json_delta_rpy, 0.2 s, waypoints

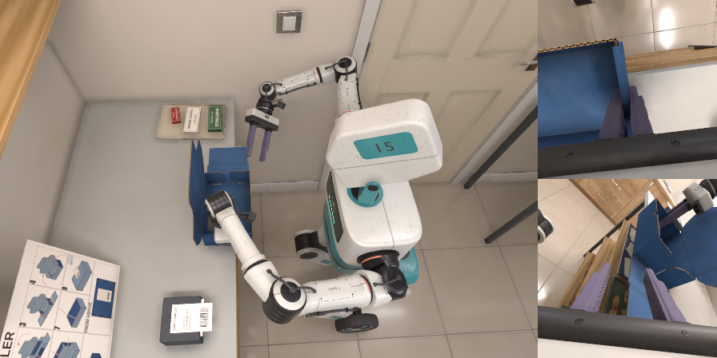R 364 -304 868, 25 89 -37, 78 4 63, 55. L 477 24 870, 0 0 -100, 2 100 0, 9. Base. Camera 395 484 2005, -5 -51 -86, -100 9 1

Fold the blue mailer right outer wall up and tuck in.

{"right": {"position": {"x": -16.0, "y": -3.4, "z": -40.2}, "rotation": {"roll": -0.1, "pitch": -4.3, "yaw": 0.5}}, "left": {"position": {"x": 0.1, "y": -0.1, "z": 0.0}, "grip": 0.00}}
